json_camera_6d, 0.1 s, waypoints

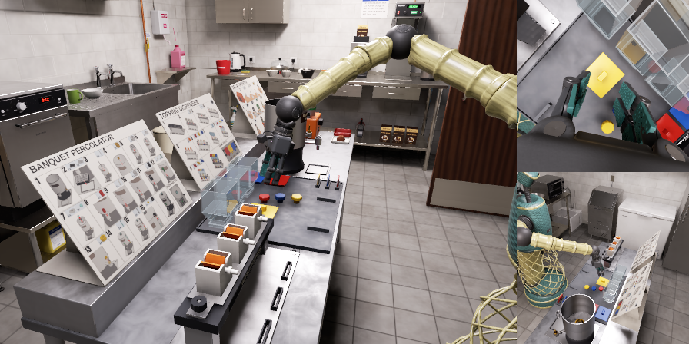R 38 12 1193, -26 92 30, -20 -35 92, 51. Base. Camera 614, 0 -93 -38
{"arm": {"position": [0.038, 0.012, 1.193], "rotation": [-0.945, -0.180, -0.272, -0.196, -0.350, 0.916], "gripper": 0.051}, "base": [0.000, 0.000, 0.000]}

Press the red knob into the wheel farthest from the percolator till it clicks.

{"arm": {"position": [0.038, 0.013, 1.247], "rotation": [-0.918, -0.197, -0.343, -0.259, -0.354, 0.899], "gripper": 0.052}, "base": [0.000, 0.000, 0.000]}
